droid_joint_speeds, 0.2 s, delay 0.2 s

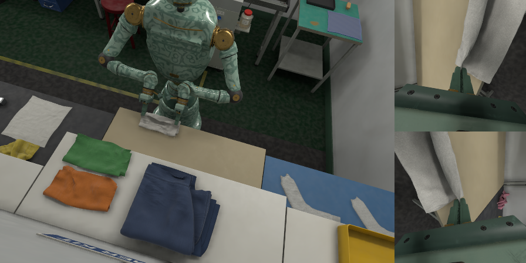R joints 44 33 -83 123 29 -108 29, 427 -101 61, 74 1 -68, 68 0 74, 3. L joints 38 33 -76 124 27 -107 22, 425 106 61, 72 -1 -69, -69 1 -73, 3. Torso joints 344. Base. Camera 1035 282 1198, -46 -3 -89, -27 96 10

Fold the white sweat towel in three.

[-0.08, -0.01, -0.31, -0.11, -0.56, 0.01, 0.30, 0.99, -0.14, 0.01, -0.24, -0.10, -0.60, 0.09, 0.21, 1.00, -0.003, 0.000, 0.000, 0.00]
